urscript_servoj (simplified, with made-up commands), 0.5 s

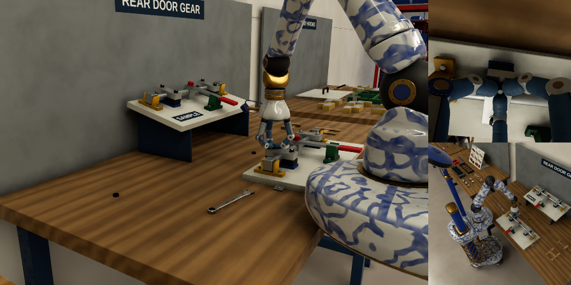R joints 12 30 -19 117 16 35 69, 419 -190 68, 0 -1 -100, -36 -93 1, 8, tips 0 -11 132, 11 6 132, -10 6 132. Torso joints 578. Base. Camera -4 796 376, 52 -81 -26, -84 -54 0
servoj([0.2019, 0.5244, -0.3364, 2.0439, 0.2819, 0.6118, 1.2087])
rq_move(241)
set_thumb([0.000, -0.011, 0.132])
set_index([0.011, 0.006, 0.132])
set_middle([-0.010, 0.006, 0.132])
set_torso([0.578])
set_base([0.000, 0.000, 0.0000])

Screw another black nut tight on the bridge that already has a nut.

servoj([0.1756, 0.5353, -0.3680, 2.0380, 0.3126, 0.6175, 1.3126])
rq_move(248)
set_thumb([0.000, 0.004, 0.120])
set_index([-0.011, -0.005, 0.112])
set_middle([0.011, -0.008, 0.112])
set_base([0.000, 0.000, 0.0001])
